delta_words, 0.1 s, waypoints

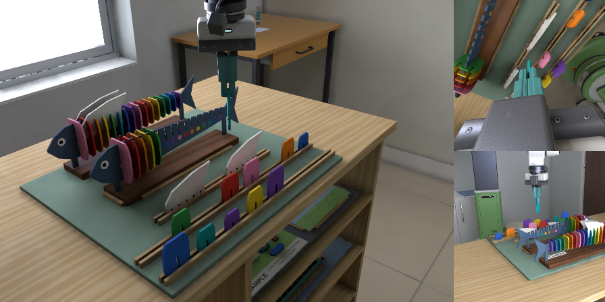R -4 264 727, 1 100 0, 100 -1 4, 3. Camera 1259, -1 48 88, 100 2 0

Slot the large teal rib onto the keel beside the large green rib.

R left 38 down 1 away 6 ccw 10 tipleft 1 close 3
